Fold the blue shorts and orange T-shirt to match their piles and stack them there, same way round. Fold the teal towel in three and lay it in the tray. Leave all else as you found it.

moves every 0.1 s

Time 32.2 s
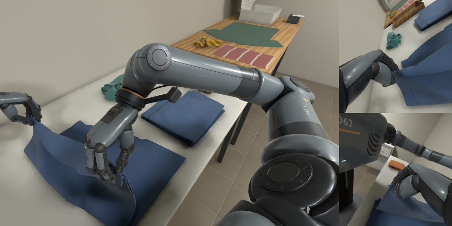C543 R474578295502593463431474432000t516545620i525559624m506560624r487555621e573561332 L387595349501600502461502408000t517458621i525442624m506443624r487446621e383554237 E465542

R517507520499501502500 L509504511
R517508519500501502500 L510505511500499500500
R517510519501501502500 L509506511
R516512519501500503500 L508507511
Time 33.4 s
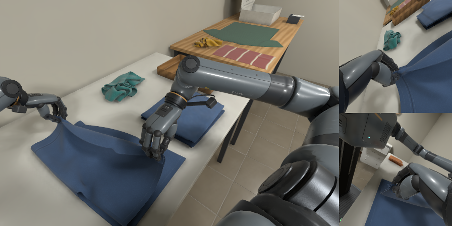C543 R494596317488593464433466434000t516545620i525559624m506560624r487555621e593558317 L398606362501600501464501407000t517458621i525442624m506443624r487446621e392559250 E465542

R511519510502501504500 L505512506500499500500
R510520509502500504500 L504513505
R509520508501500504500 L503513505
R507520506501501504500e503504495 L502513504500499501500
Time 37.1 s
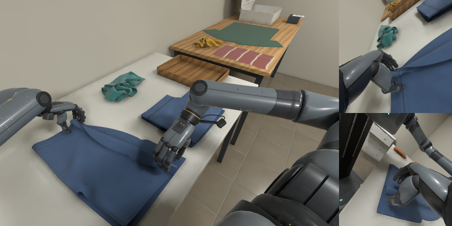C543 R502616324480596479435471430050t517514623i527580624m506580625r484580621e599559310 L403620369500600500466500406050t517486623i527420625m506420624r484420621e400564258 E465542

R503500504502500498500t500493500i501507500m500507500r499507500 L503500504t500507500i501493500m500493500r499494500e503495503
R503499504 L502500503m500495500e503497505
R502499503 Le501498502
R501500501t500499500i500501500 L501500500i500499500
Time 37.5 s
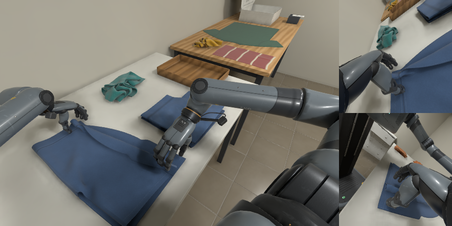C543 R504616326482596481434473429064t517506624i527587625m506587625r484587621e599558311 L405620370500600500466500406064t517494624i527413625m506413624r484413621e401563259 E465542

L500499500
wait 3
R500500499 L500500500
hold
hold
R496497499503499498500 L502496498502500499500
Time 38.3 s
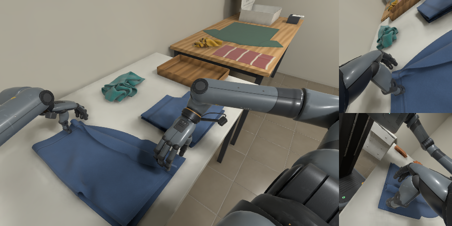C543 R504616326482596481434473430065t517506624i527587625m506588625r484588621e599558311 L405620371500600500466500406065t517494623i527413625m506413624r484413621e401563259 E465542

R491494498505499496500 L504492496504500498500
R488494498506499495500 L504490494504500498500
R488495498506499494500 L504491494504500499500
R488495499506498494500 L506492495504500499500
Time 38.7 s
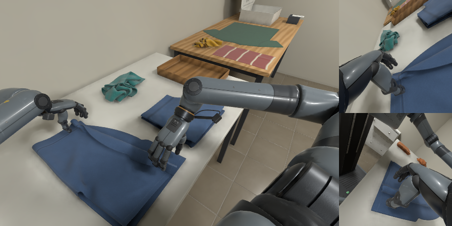C543 R500614325489599488434484427065t517506624i527587625m506588625r484588621e596557314 L407616369502600506466507406065t517494623i527413625m506413624r484413621e396563254 E465542

R488496500506498495500 L507493495504500498500
R488497499506499495500 L506493494505500498500
R488497499507499494500 L506494493505500498500
R488497499507499494500 L507495493505500498500
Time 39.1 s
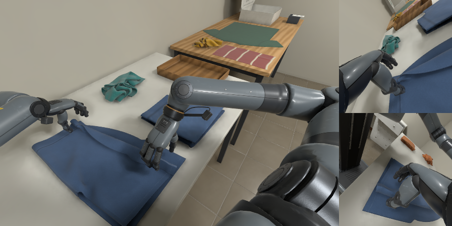C543 R494613326498600498435497424065t517506624i527587625m506588625r484588621e591559319 L410613367505599513466514407065t517494623i527413625m506413624r484413621e391564248 E465542

R489498499507499495500 L508497493505500498500
R489499500507498495500 L508499494504500498500
R489500500506498495500 L508500493504500498500
R488501501506499495500 L510501492505500498500
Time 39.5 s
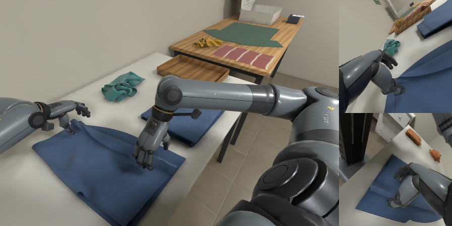C543 R490612326507599508437510423065t517506624i527587625m506588625r484588621e585563324 L413612364507598520467522408065t517494623i527413625m506413624r484413621e388566243 E465542

R487502501506499495500 L511503491504500498500
R487503501506499495500 L511504491504500498500
R488504501506499496500 L511505492504500499500
R490505501506499496500 L511506492504500499500
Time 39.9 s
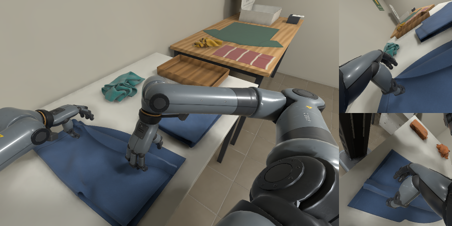C543 R485613327513598516439521424065t517506624i527587625m506588625r484588621e577567329 L417613361510596526467528410065t517494623i527413625m506413624r484413621e387570238 E465542

R492506501506499496500 L512507493504500498500
R495508501505499497500 L510509495504500498500
R499509501503499497500 L508509498
R503508504 L508508502501500500500
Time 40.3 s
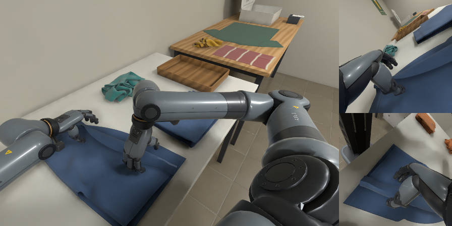C543 R483617328519595524442531425065t517506624i527587625m506588625r484588621e573569331 L423617358512594532468534412065t517494623i527413625m506413624r484413621e387575234 E465542

R506507507501500500500 L509506506
R508504509 L509503508
R508501510 L508501510
R509500511 L508500512
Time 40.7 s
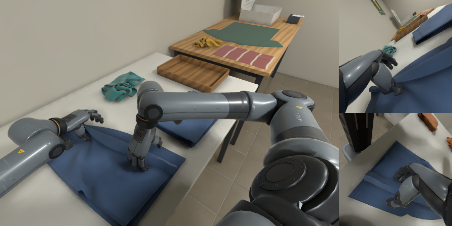C543 R485619331519595525442531425065t517506624i527587625m506588625r484588621e575568330 L426619362512594532468534412066t517495623i527413625m506413624r484413621e389577238 E465542

R509500512 L508500513t500499500
R509500512 L508500513
R510500512 L508500513
R509499512 L508499512
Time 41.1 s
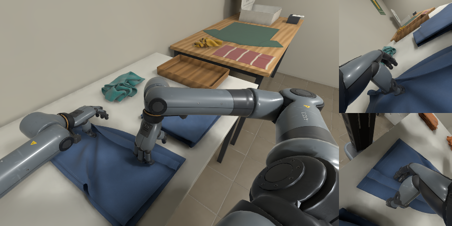C543 R490619337519595525442531425065t517506624i527587625m506588625r484588621e578566328 L430619367512594532468534412066t517495623i527413625m506413624r484413621e393577244 E465542

R508498511 L508498511
R508497510 L507496512
R508496510 L506495512t501498500
R508495510 L507495511
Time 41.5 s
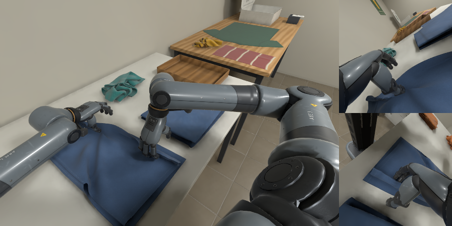C543 R493618342519595525442531425065t517506624i527587625m506588625r484588621e580564327 L433618373512594532468534412065t517494623i527413625m506413624r484413621e396577249 E465542

R508495510 L507495510
R508496510 L506496510
R508497510 L506498510
R507498509 L506498509t499500500
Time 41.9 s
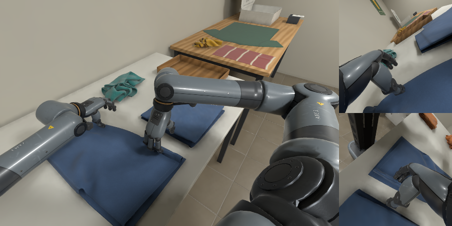C543 R496616345519595525442531425065t517506624i527587625m506588625r484588621e582561326 L436616376512594532468534412064t517493623i527413625m506413624r484413621e400576253 E465542

R507498509e503493499 L506498509t499501500
R507498509 L505498508e506495508
R507498509 L505498508t500501500
R507499509 L505498508
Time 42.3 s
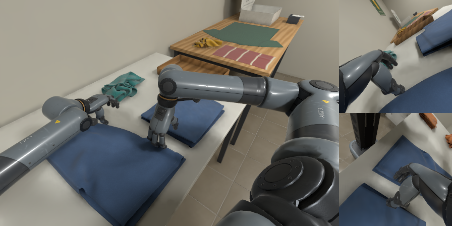C543 R500615350519595525442531425065t517506624i527587625m506588625r484588621e583559326 L439615381511594532468534412065t517494623i527413625m506413624r484413621e403574257 E465542

R507499509 L505499507500500499500
R507499509 L505499507
R506499508 L504499507
R506499507 L505499506
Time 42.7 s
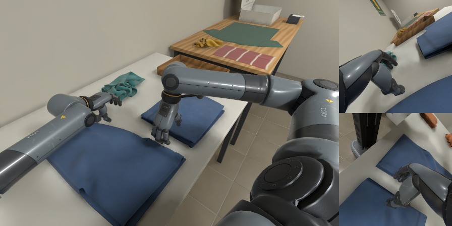C543 R503615353519595525442531425065t517506624i527587625m506588625r484588621e584558325 L441615384512594532468534412065t517494623i527413625m506413624r484413621e406573260 E465542

R506500507 L504499506
R504500504
L501500501
hold
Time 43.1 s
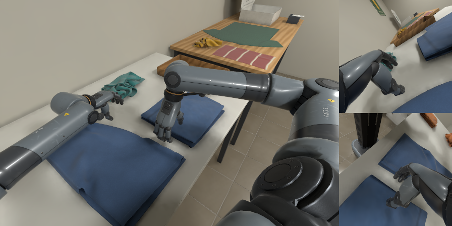C543 R505615356519595525442531425065t517506624i527587625m506588625r484588621e585557325 L442615386512594532468534412065t517494623i527413625m506413624r484413621e407573261 E465542

hold
R499494501499505501500 L497494493499497501500
R498489501498509503500 L494489486497495501500
R498487500497511503500 L493487482497494501500
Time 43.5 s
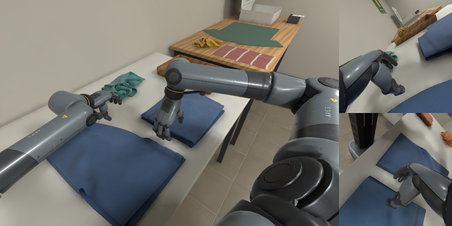C543 R504613356519595523438530428065t517506624i527587625m506588625r484588621e586556324 L441613383510594531470533410065t517494623i527413625m506413624r484413621e405573259 E465542

R498487500497512503500 L494487480496493501500
R497488501497513503500 L494487480496493501500
R496489501497513503500 L494488480496493501500
R495490500497514503500 L494490478495493501500
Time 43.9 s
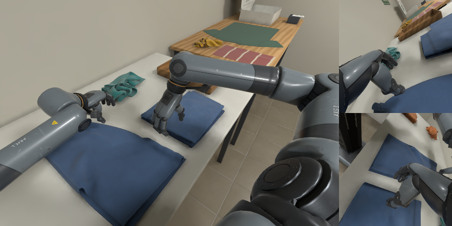C543 R503607356518597514422523441065t517506624i527587625m506588625r484588621e587553323 L438607374506596526481527406065t517494623i527413625m506413624r484413621e398573253 E465542

R495492499497514504500 L494492477495493501500
R494495500498514504500 L495495476495492501500
R493498500499515503500t500499500 L495498475495491501500r500499500
R491499500499515503500 L494500474496491500500e489501485
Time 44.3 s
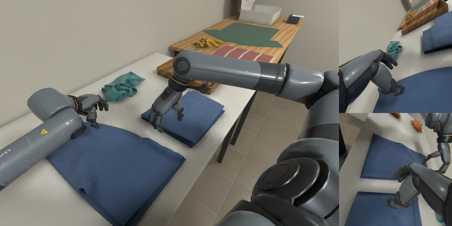C543 R500605356515599507410517460065t516506624i527587625m506588625r484588621e589550321 L435605363501598520493520402065t517494623i527413625m506413624r484412621e394574247 E465542

R490500499499515503500i500501500m500501500r500501500 L494501472496491500500t500501500i500499500m500499500e488500483
R488501498500516503500 L494501470496490500500
R486501498500516503500t500499500i500501500 L495500469496490500500t500501500m500499500r500499500
R485501498500516503500 L495501469496490499500
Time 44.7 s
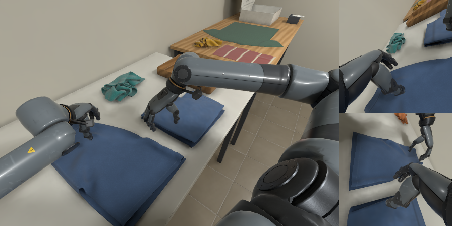C543 R495605355512599503402512482066t516505624i527588625m506588624r484588621e591549320 L432605350499599515508515402066t517495623i527412625m506412624r484412621e389574239 E465542

R483501498500516503500i500501500m500501500r500501500 L496502469496490499500t500501500i500499500m500499500
R482501498500516503500 L496502469496490500500
R481502498500516503500t500499500i500501500 L497502470496490500500t500501500i500499500m500499500r500499500
R481502497500516503500 L498502471496490500500
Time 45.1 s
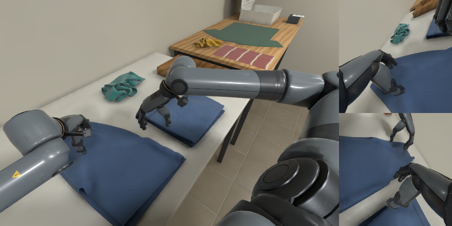C543 R487606354508600500401508507068t516505624i527589625m506589624r484589621e589551321 L430605336498599510524511404068t516495623i527411625m506411624r484411621e386576232 E465542

R481503497500516503500i500501500m500501500r500501500 L499503472495490500500t500501500i500499500m500499500r500499500
R481503497500515502500 L500503474496491499500
R481503497500514502500 L501504476496491499500e497500492
R481504497501514503500 L502505478496491500500
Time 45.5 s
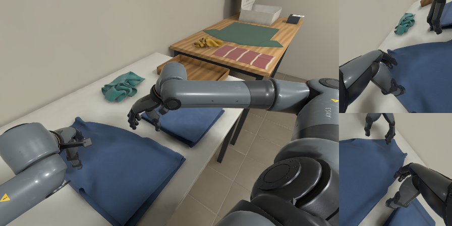C543 R478607353505600498405505529069t516504624i527590625m506590624r484590621e586557324 L430607324498600505538505408069t516496623i527410625m506410624r484410621e384577227 E465542

R481507497501514503500 L503507479497490500500
R480511496501514502500 L505511481498490499500
R479515496501513501500 L505514482498490499500
R479516496501512501500 L505516483498490499500
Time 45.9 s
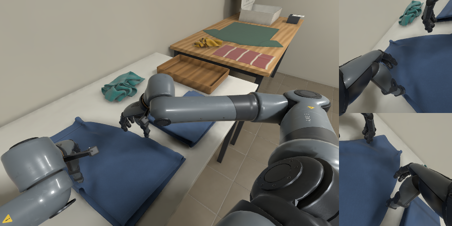C543 R469611352501600499413502549069t516504624i527590625m506590624r484590621e579568327 L431611315499600502552502415069t516496623i527410625m506410624r484410621e385580225 E465542

R481515496501510502500 L505516485498492499500
R489509497501506501500 L504510492499495500500
R497503499 L502503497
hold
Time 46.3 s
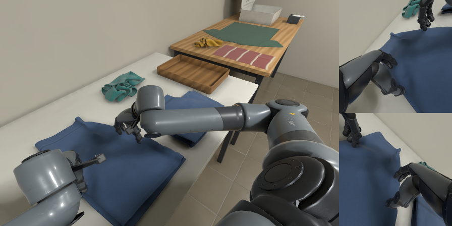C543 R464616351500600500418500557069t516504624i527590625m506590624r484590621e574574328 L433616311500600500559500419069t516496623i527410625m506410624r484410621e386583224 E465542

R500500500
R500501500 L500500501
R500504500 L501503502
R500507500 L502507503
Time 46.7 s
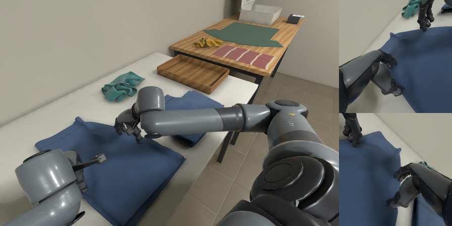C543 R464617351500600500418500557069t516504624i527590625m506590624r484590621e574575328 L433617312500600500559500419069t516496623i527410625m506410624r484410621e387583224 E465542

R500508500 L502510503
R500509499e501501499 L502510503
R500509500 L503509504
R500508500 L503508503
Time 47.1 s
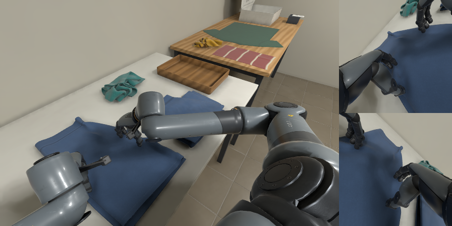C543 R464621351500600500418500557069t516504624i527590625m506590624r484590621e574576328 L435621313499600500559500419069t516496623i527410625m506410624r484410621e388585225 E465542

L501505502
R500501500 L500502500
R500500500
hold
hold
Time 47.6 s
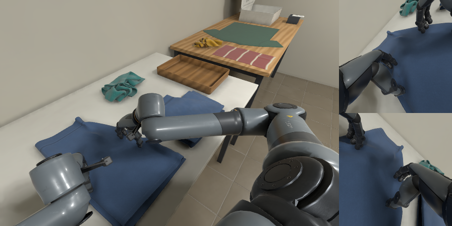C543 R464622351500600500418500557069t516504624i527590625m506590624r484590621e574576327 L435622313499600500559500419069t516496623i527410625m506410624r484410621e388586225 E465542

hold
R500502500 L500502500
R500503500 L500503500m500499501
R500504500 L500504500
R500504500 L500504500
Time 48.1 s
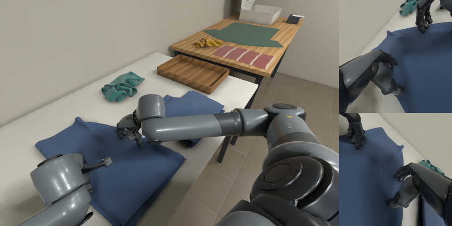C543 R464623351500600500418500557069t516504624i527590625m506590624r484590621e574577327 L435623313499600500559501419069t516496623i528410625m506410625r484410621e388586225 E465542

R500504500 L500504500m500499500
R500505500t501499500
R500505500
L500504501t501501500
R500505500
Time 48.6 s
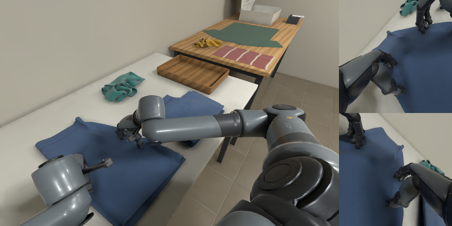C542 R463623351500600501418499557070t517504624i527590625m506590624r484590621e574577327 L434623314499600501559501419070t517496623i528410625m506410624r484410621e388586225 E465542

Rt500502500i500499500m500499500r500497500 Lt500499500r500503500
Rt501509500i500495500m500497500r501494500 Lt500491500i500505500m500502500r501506500
Rt501517500i499491500m500495500 Lt501483500i499509500m500505500
Rt501519499i499489500m500494500r500496500 L500505500t501480499i499512500m500507500r500504500
Rt501517499i499489500m500493500r500495500 Lt501484499i499511500m500507500r500504500
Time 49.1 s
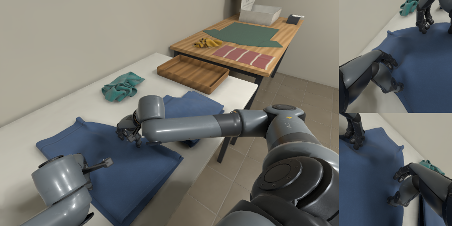C542 R463623351500600501418499557058t517512624i527585625m506587624r484584621e574577327 L434623314499600501559502419056t517486624i527414625m506413624r484415621e388586225 E465542

Rt501509499m500494500r501493500 L499504500t500492499m500507500r501507500
Rm500496500 Lt500498499
Rt500498500i500499500m500499500r500499500 Lt500504500i500502499m500501500r500502500
R501504500t500492501i500503500m500502501r500504500 L500504500t500510501i500498500m500498501r500497500
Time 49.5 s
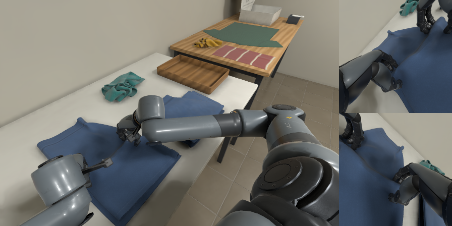C542 R463623351500600501418499557042t517521623i526578625m506580624r485578621e574577327 L434623314499600501559501419041t517478623i527421625m506420624r485422621e388586225 E465542

Rt500489501i500505500m500503501r499506500 Lt500512501i500496500m500497501r500495500
Rt500489501i500505500 Lt500511501m500497501
Rt500491500i500505500m500503500 Lt499509500i500496500m500497500r500497500
Rt500493500 Lm500497501
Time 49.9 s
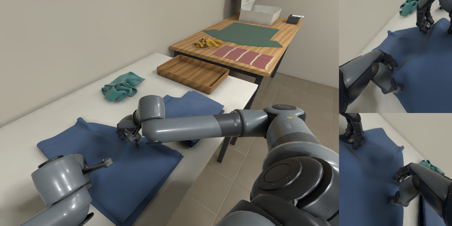C542 R463623351500600501418499557055t517511624i527582625m506583624r484584621e574577327 L435623314499600501559501419056t517490624i527417624m506418624r484417621e388586225 E465542

Rt500494500i500503500 Lt500504500m500497501
Rt500501500i500500501r500497500 Lt500498500i500501500m500499501r500503500
R500505501t500512499i500495500m500497500r501494500 Lt501488500i500506500m500503500r501506500
Rt501524497i499488499m500494499 L499505501t501477497i499512499m500506499
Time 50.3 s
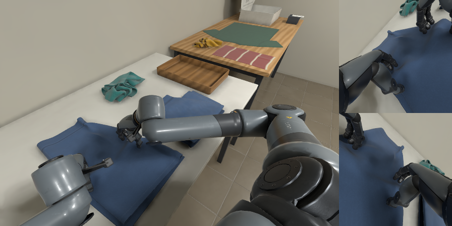C542 R463623351500600501418499557056t517510623i527583625m506583624r484581621e574577327 L435623314499600501559501419055t517489624i527418624m506418624r484420621e388586225 E465542

Rt503533494i499482498m500491499 Lt502471495i499516498m500508499
R500505500t503528493i499483497m500490499r500495500 Lt502477495i499515498m500509499r500505500
Rt501513497i499489498m500492500r501492500 Lt501491498i499510499m500507500r501507500
Rt500501500i500495499 L500503499t500501501i500505500r501507500
